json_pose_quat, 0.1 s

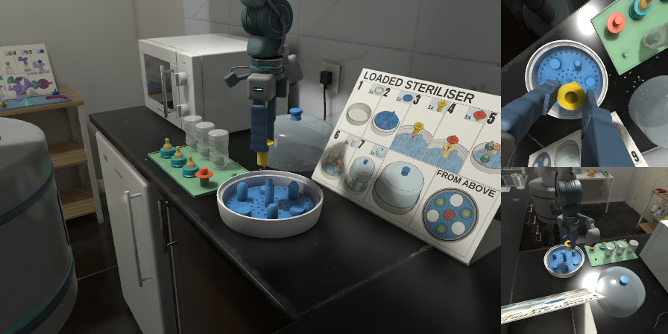R 592 -76 151, 1 0 -100, 87 49 1, 40. Camera -10 -641 458, 64 65 -41, 71 -70 -1
{"arm": {"position": [0.592, -0.076, 0.151], "rotation": [0.001, 0.506, 0.863, 0.003], "gripper": 0.040}}

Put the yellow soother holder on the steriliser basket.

{"arm": {"position": [0.583, -0.104, 0.142], "rotation": [0.002, 0.506, 0.862, -0.001], "gripper": 0.033}}
